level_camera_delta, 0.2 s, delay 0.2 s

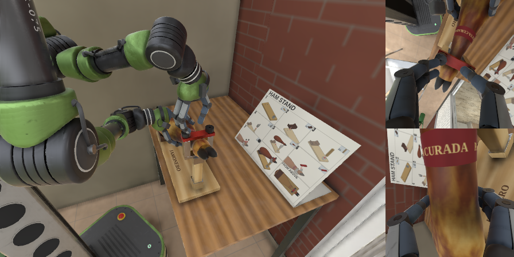R -29 454 570, 76 64 13, -51 70 -50, 78, tips 0 -43 145, 12 50 147, -12 56 146. L 0 315 435, -1 100 -1, 76 1 65, 39, tips 0 29 145, 12 -27 146, -12 -27 146. Base. Camera 646, 0 61 79, 100 0 0

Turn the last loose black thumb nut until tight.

R498496499500500501485t500528494i500469496m500465497 L544510515501405500501t500501500i500500500m500500500 B500500500
